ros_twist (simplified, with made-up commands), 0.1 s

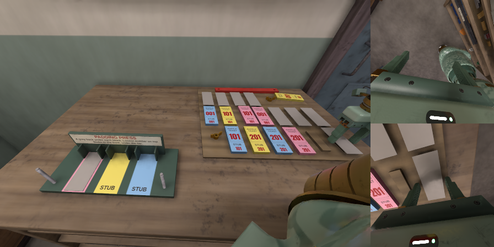R 135 -672 29, -1 0 -100, -62 -78 1, 62. L 320 404 58, 0 0 -100, 0 -100 0, 110. Base. Head -37 41. Camera 200 -50 384, 60 -45 -66, -60 -80 0

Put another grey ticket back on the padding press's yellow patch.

right_twist: {linear: {x: 0.000, y: 0.000, z: 0.000}, angular: {x: 0.00, y: 0.00, z: 0.00}}
right_gripper: {position: 0.046}
left_twist: {linear: {x: 0.000, y: 0.000, z: 0.000}, angular: {x: 0.00, y: 0.00, z: 0.00}}
left_gripper: {position: 0.110}
cmd_vel: {linear: {x: 0.000, y: 0.000}, angular: {z: 0.00}}
head: {pan: 0.00, tilt: 0.00}
